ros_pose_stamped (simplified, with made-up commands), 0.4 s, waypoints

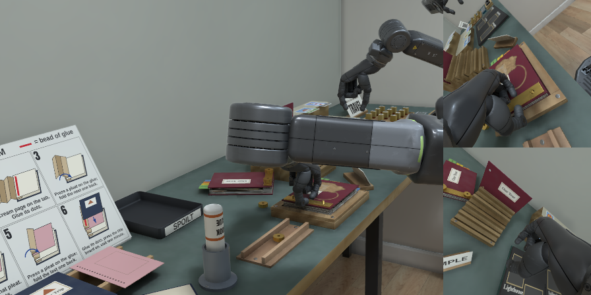R 455 -327 193, 0 0 -100, 100 0 0, 20, tips 15 22 124, 15 71 125, 6 43 74, -10 40 66, -22 39 60. L 417 53 36, 0 0 -100, 0 100 0, 8, tips 18 -31 105, 18 -64 106, 7 -43 72, -10 -40 64, -21 -39 58. Base. Camera -94 1082 495, 57 -78 -26, -82 -57 -6
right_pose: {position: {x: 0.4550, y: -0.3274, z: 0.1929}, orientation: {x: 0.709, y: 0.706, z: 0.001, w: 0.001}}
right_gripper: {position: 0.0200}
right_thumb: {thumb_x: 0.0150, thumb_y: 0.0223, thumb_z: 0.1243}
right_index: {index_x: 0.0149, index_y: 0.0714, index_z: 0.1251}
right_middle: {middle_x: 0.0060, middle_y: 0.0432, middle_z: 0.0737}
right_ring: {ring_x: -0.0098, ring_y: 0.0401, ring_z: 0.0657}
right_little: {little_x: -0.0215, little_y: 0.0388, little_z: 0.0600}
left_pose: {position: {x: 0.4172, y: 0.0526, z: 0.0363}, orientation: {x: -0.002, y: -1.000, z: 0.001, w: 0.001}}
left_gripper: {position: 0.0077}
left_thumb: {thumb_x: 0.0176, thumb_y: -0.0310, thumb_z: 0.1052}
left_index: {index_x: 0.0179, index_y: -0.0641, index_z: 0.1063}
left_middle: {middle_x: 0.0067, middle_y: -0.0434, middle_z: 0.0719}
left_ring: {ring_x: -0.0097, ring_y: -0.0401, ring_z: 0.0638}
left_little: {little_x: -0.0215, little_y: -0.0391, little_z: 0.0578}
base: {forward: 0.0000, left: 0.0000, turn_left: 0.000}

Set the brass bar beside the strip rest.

right_pose: {position: {x: 0.4548, y: -0.3273, z: 0.1930}, orientation: {x: 0.709, y: 0.705, z: 0.001, w: 0.001}}
right_gripper: {position: 0.0199}
right_thumb: {thumb_x: 0.0152, thumb_y: 0.0222, thumb_z: 0.1243}
right_index: {index_x: 0.0147, index_y: 0.0706, index_z: 0.1250}
right_middle: {middle_x: 0.0058, middle_y: 0.0436, middle_z: 0.0738}
right_ring: {ring_x: -0.0098, ring_y: 0.0407, ring_z: 0.0655}
right_little: {little_x: -0.0213, little_y: 0.0388, little_z: 0.0601}
left_pose: {position: {x: 0.4171, y: 0.0525, z: 0.0363}, orientation: {x: -0.002, y: -1.000, z: 0.001, w: 0.001}}
left_gripper: {position: 0.0000}
left_thumb: {thumb_x: 0.0181, thumb_y: -0.0347, thumb_z: 0.1040}
left_index: {index_x: 0.0183, index_y: -0.0582, index_z: 0.1049}
left_middle: {middle_x: 0.0067, middle_y: -0.0433, middle_z: 0.0706}
left_ring: {ring_x: -0.0097, ring_y: -0.0404, ring_z: 0.0625}
left_little: {little_x: -0.0208, little_y: -0.0396, little_z: 0.0565}
